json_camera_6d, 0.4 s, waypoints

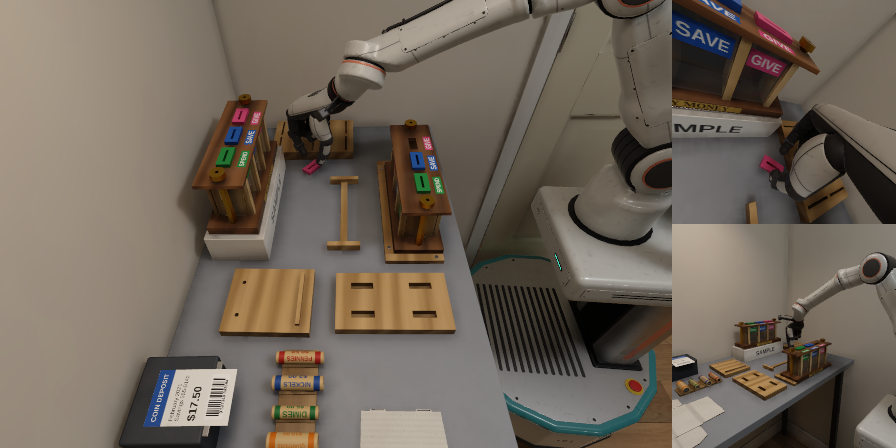R -63 -177 940, 0 66 75, -79 -46 41, 18, tips 22 38 176, 22 92 177, 9 61 104, -14 57 93, -30 55 84. Base. Camera 620, -3 -68 -73
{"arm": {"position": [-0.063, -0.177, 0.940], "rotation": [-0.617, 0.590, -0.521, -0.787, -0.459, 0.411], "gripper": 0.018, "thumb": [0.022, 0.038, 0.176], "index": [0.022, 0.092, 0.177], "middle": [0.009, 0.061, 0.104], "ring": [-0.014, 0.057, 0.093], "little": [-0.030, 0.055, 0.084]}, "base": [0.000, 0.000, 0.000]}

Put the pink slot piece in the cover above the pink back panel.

{"arm": {"position": [-0.062, -0.174, 0.944], "rotation": [-0.622, 0.589, -0.517, -0.783, -0.466, 0.412], "gripper": 0.019, "thumb": [0.021, 0.038, 0.176], "index": [0.021, 0.095, 0.178], "middle": [0.009, 0.062, 0.106], "ring": [-0.014, 0.057, 0.094], "little": [-0.030, 0.055, 0.084]}, "base": [0.000, 0.000, 0.000]}
